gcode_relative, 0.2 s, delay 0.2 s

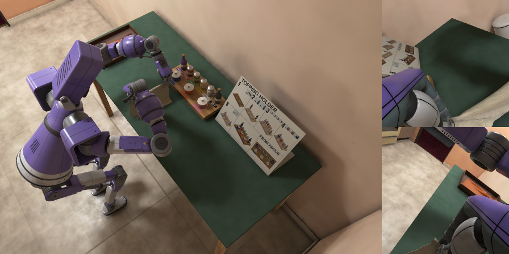R 391 -13 127, 1 1 -100, 0 100 1, 0, tips 15 38 125, 16 53 126, 6 45 63, -10 43 55. L 601 -15 123, 0 -1 -100, 0 100 -1, 0, tips 15 -40 125, 17 -52 126, 6 -45 63, -10 -43 56. Base. Camera 84 -950 1367, 31 42 -85, 79 -61 -1

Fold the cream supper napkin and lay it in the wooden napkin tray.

T1 G91 G1 X-0.6 Y-11.5 Z15.6
T2 G91 G1 X0.3 Y-12.4 Z14.2
